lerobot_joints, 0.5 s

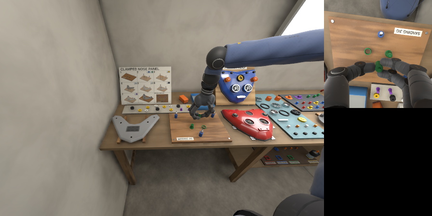R joints 125 55 -125 126 -74 12 72, 611 -337 98, 1 1 -100, 10 100 1, 5, tips 0 -17 159, 15 14 161, -15 9 160. Torso joints 623. Base. Camera 139 -22 599, 76 -13 -64, -17 -99 0
{"j1.pos": 125.1, "j2.pos": 55.0, "j3.pos": -125.1, "j4.pos": 125.8, "j5.pos": -74.2, "j6.pos": 12.2, "j7.pos": 72.0, "grip.pos": 4, "thumb_x.pos": 0.0, "thumb_y.pos": -16.6, "thumb_z.pos": 158.6, "index_x.pos": 15.2, "index_y.pos": 13.7, "index_z.pos": 160.6, "middle_x.pos": -15.2, "middle_y.pos": 8.9, "middle_z.pos": 159.7, "t1.pos": 622.5, "forward.pos": 0.0, "left.pos": 0.0, "turn_left.pos": 0.0}

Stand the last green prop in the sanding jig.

{"j1.pos": 126.2, "j2.pos": 59.7, "j3.pos": -127.0, "j4.pos": 127.3, "j5.pos": -75.8, "j6.pos": 10.6, "j7.pos": 69.7, "grip.pos": 0, "thumb_x.pos": 0.0, "thumb_y.pos": -14.0, "thumb_z.pos": 157.5, "index_x.pos": 15.2, "index_y.pos": 9.0, "index_z.pos": 158.4, "middle_x.pos": -15.2, "middle_y.pos": 8.6, "middle_z.pos": 159.9, "t1.pos": 623.2, "forward.pos": 0.0, "left.pos": 0.0, "turn_left.pos": 0.0}
